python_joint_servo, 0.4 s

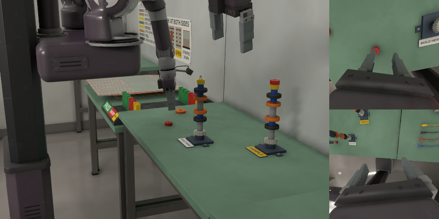R joints 30 -7 22 129 33 36 115, 324 -255 438, 23 23 -95, 17 -97 -19, 94. L joints 34 81 -1 82 22 17 100, 449 419 96, 10 -6 -99, -43 -90 1, 48. Torso joints 882. Base. Camera -171 -1098 543, 35 90 -27, 93 -36 -1
right.servo_j([0.515, -0.130, 0.389, 2.249, 0.572, 0.621, 2.011])
right.gripper.move(0.094)
left.servo_j([0.587, 1.412, -0.020, 1.425, 0.383, 0.290, 1.749])
left.gripper.move(0.048)
torso.move(0.882)
base.move(0.000, 0.000, 0.000)

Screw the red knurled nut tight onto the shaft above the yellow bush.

right.servo_j([0.515, -0.129, 0.389, 2.249, 0.571, 0.620, 2.012])
left.servo_j([0.591, 1.588, -0.104, 1.213, 0.000, 0.436, 2.129])
